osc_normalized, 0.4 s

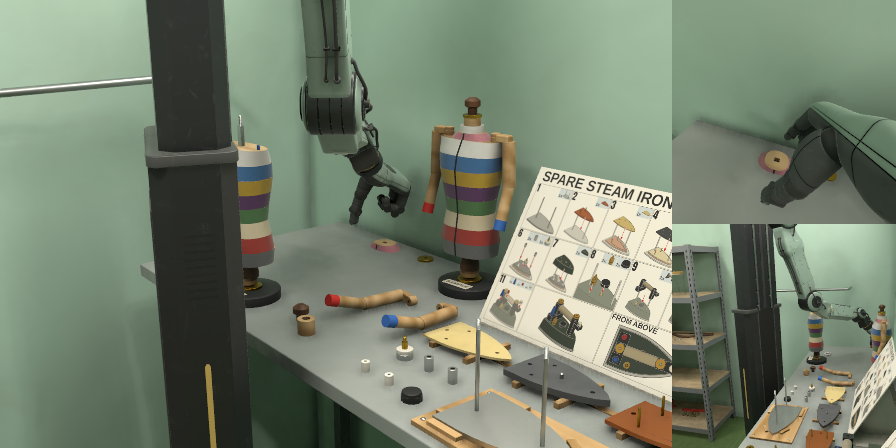R 311 574 89, -12 38 -92, 95 30 -1, 61, tips 20 2 150, 20 111 152, 8 52 89, -14 49 79. Base. Camera -172 -1252 598, 20 94 -27, 98 -22 -2

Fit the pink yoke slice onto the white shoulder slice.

[0.045, 0.027, -0.037, 0.011, 0.003, -0.058, -0.10, -0.005, -0.095, -0.006, -0.002, 0.072, -0.017, 0.000, 0.000, 0.014, 0.000, 0.000, 0.014, 0.000, 0.000, 0.000]
